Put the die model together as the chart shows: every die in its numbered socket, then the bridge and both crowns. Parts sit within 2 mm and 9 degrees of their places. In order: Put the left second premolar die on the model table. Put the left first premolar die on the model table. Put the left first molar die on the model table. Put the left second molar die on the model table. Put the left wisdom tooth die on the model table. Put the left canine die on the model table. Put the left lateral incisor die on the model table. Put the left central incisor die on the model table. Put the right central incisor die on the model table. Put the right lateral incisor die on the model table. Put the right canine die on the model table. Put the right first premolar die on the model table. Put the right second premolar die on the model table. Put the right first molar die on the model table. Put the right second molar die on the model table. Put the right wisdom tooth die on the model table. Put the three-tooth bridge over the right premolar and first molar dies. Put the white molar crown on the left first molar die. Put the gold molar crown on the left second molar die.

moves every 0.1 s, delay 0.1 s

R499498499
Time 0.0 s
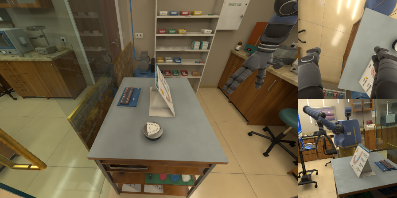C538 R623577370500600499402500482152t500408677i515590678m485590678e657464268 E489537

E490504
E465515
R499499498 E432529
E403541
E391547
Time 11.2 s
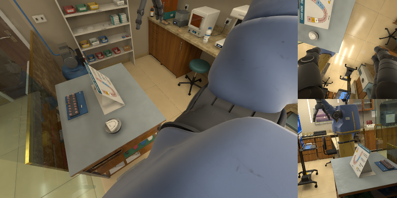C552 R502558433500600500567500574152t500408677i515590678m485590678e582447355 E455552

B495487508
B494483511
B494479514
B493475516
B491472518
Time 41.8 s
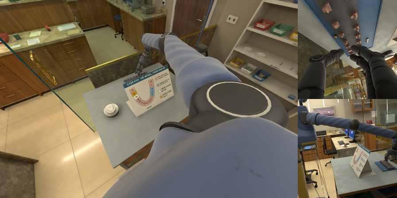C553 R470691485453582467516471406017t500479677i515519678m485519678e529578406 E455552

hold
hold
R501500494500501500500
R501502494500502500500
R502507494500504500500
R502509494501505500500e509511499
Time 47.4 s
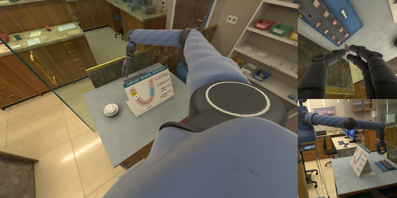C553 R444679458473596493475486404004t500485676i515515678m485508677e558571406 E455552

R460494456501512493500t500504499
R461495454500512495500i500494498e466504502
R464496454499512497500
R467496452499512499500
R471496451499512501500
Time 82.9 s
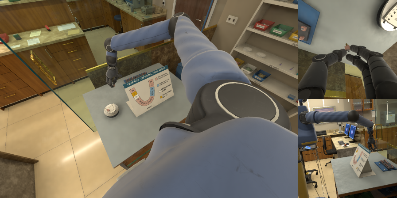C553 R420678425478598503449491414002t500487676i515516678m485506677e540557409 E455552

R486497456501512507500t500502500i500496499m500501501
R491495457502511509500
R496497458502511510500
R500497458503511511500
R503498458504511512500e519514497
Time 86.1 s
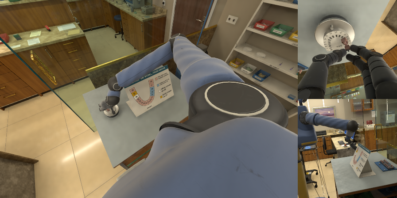C553 R416688373453581534419476447002t500486677i515516679m485506677e543580406 E455552

hold
R500499499
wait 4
R499499499
R499501499500499500500
R500502499500498500500
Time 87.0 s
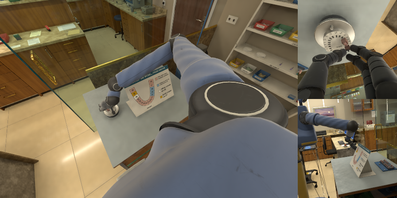C553 R416688373453581534419476447002t500487677i515516679m485506677e543580406 E455552

R501502499
R500502499
hold
R500500498
hold
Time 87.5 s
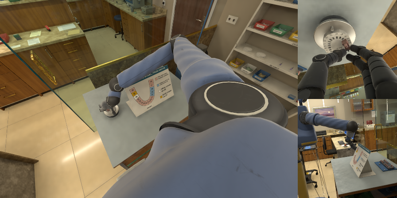C553 R416690373453581534420476445002t500487677i515516679m485506677e544581406 E455552

hold
hold
hold
hold
R500500498
R500501498
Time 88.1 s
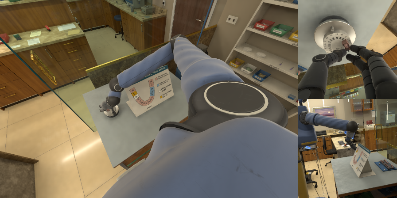C553 R416690373453581534420476445002t500487677i515516679m485506677e544581406 E455552

hold
hold
hold
hold
R499499499
hold
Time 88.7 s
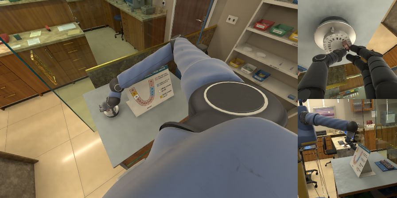C553 R416690373453581534420476445002t500487677i515516679m485506677e544581406 E455552

hold
hold
R501499498501500500500
R501499498502500501500
R501500497502500503500
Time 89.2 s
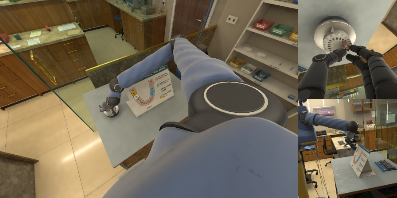C553 R416690373452581534420476445002t500487677i515516679m485506677e544582406 E455552

R502501498503500504500
R502500498503500504500e513502499
R501499498502500504500
R500499498
R501500498501500501500t500502499i500496499
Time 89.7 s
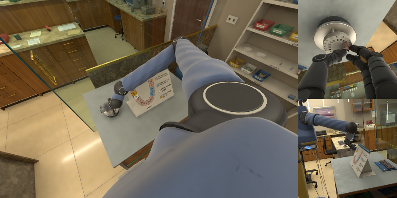C552 R416691373448577537421474444002t500487677i515516679m485506677e548583405 E455552

Rt500501500i500499500
Rt500499500i500501500m500501500
Rt500497500i500502500m500503500
Rt500496500i500503500m500504500
Rt500495500i500504500m500505500
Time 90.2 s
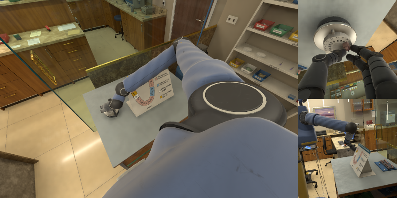C552 R417691373447576538421473444004t500485677i515518679m485507677e549584405 E455552

Rt500494500i500504499m500510500
Rt500494500i500500499
Rt500494500
Rt500495501m500503501
hold
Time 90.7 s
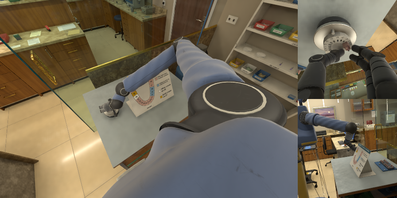C552 R417691373447576538421473444017t500480676i515521678m485518677e549584405 E455552

Ri500499500
hold
Rt500497502
hold
R500499499
R500496499
R500491499
R499482499t500499501
R499475500t500502499
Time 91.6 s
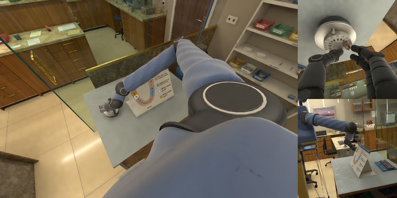C553 R417690373447576538421473444020t500477678i515519678m485519678e549583405 E455552

R498473505499498499500t500503499
R498474512498497497500e503476504
R497480521496495494500
R496484530495493491500
R495490538494490489500
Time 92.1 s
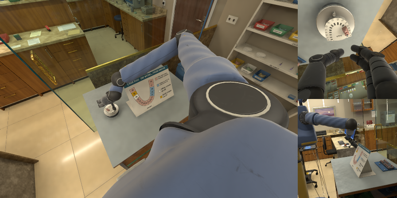C552 R416678380449580532423475441018t500479677i515519678m485519678e551571408 E455552

R494492543494489488500
R495496544495489489500
R495498541496489490500e489485502
R498501540496489490500
R501501540497489491500
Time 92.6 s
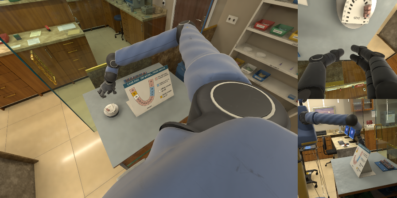C553 R414676399460590516431482430018t500479677i515519678m485519678e549564408 E455552

R507502540498489491500
R512502541499489492500
R517502542499489493500e494492501
R522504542499488493500e494493501
R525503541500487493500e495494501
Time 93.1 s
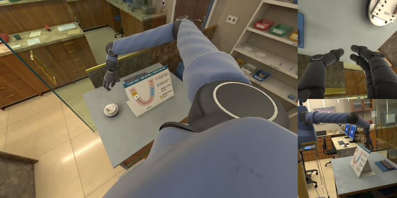C553 R419678421471596505445487418018t500479677i515519678m485519678e546559409 E455552

R529503540500487494500e497494501
R533504538501487494500
R537503538501487494500
R540504536501486494500
R540503534501486495500
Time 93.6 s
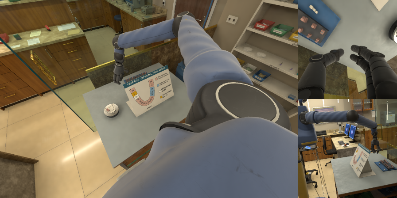C553 R435681442482598498465492407018t500479677i515519678m485519678e547556409 E455552

R541504532501486495500e500494500
R539504530502487495500
R536504528502488495500
R533505525502489495500
R530506523502490495500
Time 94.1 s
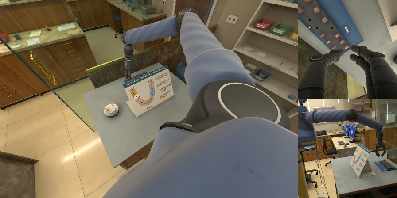C553 R456683459490599496489494401018t500479677i515519678m485519678e549552409 E455552

R527505520502491495500
R523506517502493495500
R520506515503494496500
R517507512502495497500
R515508510502496497500
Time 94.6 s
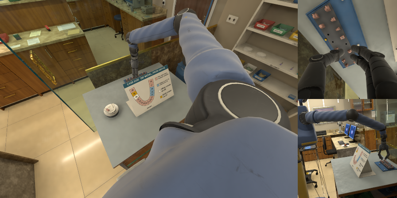C553 R470688470498600497504497400018t500479677i515519678m485519678e547553409 E455552

R510508507e489505500
R507508504
R504505502
R502503499
R501500499
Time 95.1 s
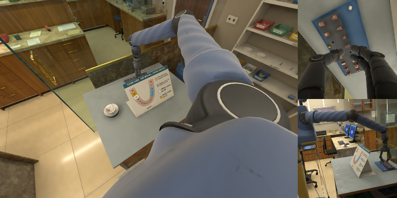C553 R475693474501600499507498400018t500479677i515519678m485519678e546555409 E455552

hold
hold
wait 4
R500497498
hold
hold
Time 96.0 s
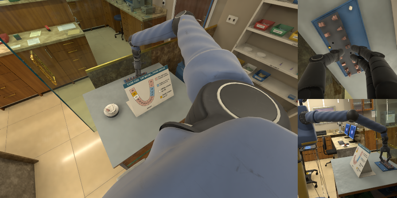C553 R475693474501600499507499400018t500479677i515519678m485519678e546555409 E455552

hold
R500500498
R500503498
R500506498
R500508498
R500509498
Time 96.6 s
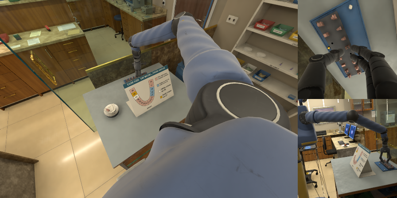C553 R475696474501600499507499400018t500479677i515519678m485519678e545557409 E455552

R500508498
R500506498
R500504498
R500502498
R500501498
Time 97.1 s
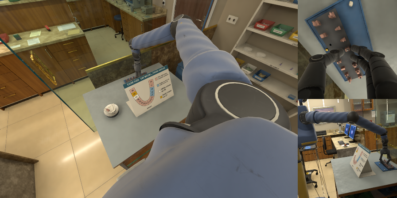C553 R475700474501600499507499400018t500479677i515519678m485519678e544559409 E455552

hold
hold
Rt500505500i500495500m500495500
hold
Rt500505500i500494500m500494500
Rt500505500i500494500m500494500
